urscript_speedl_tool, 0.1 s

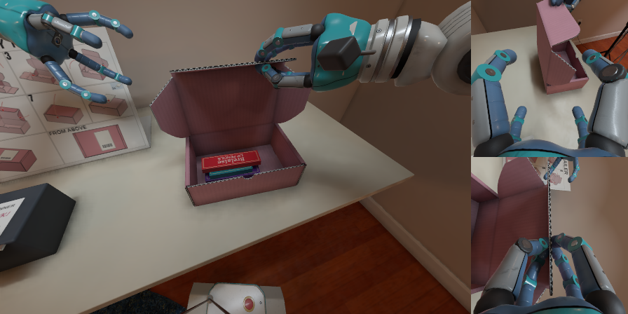R 42 77 277, -84 19 51, 35 -52 78, 0, tips 0 -6 123, 8 0 122, 0 8 123, -7 0 122. L -213 78 299, 89 46 -2, 32 -65 -68, 108, tips 0 61 123, 61 0 123, 0 -61 123, -61 0 123. Base. Head 2 46. Camera 311, -2 72 69, 100 3 0

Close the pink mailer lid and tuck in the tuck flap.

speedl(in_tool([-0.027, -0.018, 0.000, -0.34, 0.30, -0.46]), a=5) # right
rq_move(254) # right
set_thumb([0.000, 0.000, 0.000]) # right
set_index([0.000, 0.000, 0.000]) # right
set_middle([0.000, 0.000, 0.000]) # right
set_ring([0.000, 0.000, 0.000]) # right
speedl(in_tool([0.000, 0.000, 0.000, 0.00, 0.00, 0.00]), a=5) # left
rq_move(35) # left
set_thumb([0.000, 0.000, 0.000]) # left
set_index([0.000, 0.000, 0.000]) # left
set_middle([0.000, 0.000, 0.000]) # left
set_ring([0.000, 0.000, 0.000]) # left
set_base([0.000, 0.000, 0.00])
set_head([0.00, 0.00])
